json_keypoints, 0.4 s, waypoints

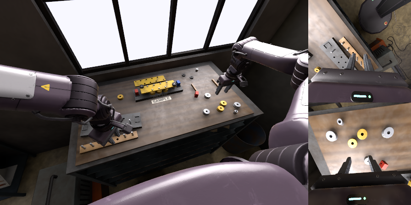R 484 -585 105, 0 0 -100, 5 100 0, 52. L 360 60 183, 0 0 -100, -71 70 0, 24. Base. Camera 127 -28 661, 58 -20 -79, -32 -95 0
{"right": {"points": [483.8, -585.6, 224.6, 481.9, -621.5, 104.5, 485.8, -549.4, 104.6]}, "left": {"points": [360.1, 60.9, 303.2, 344.6, 75.8, 183.1, 375.8, 45.1, 183.3]}, "base": [0.0, 0.0, 0.000]}

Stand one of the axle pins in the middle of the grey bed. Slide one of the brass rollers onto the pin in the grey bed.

{"right": {"points": [484.3, -585.3, 224.6, 482.3, -621.2, 104.5, 486.2, -549.1, 104.6]}, "left": {"points": [388.9, 89.4, 226.7, 369.1, 97.7, 106.7, 409.0, 80.4, 106.8]}}
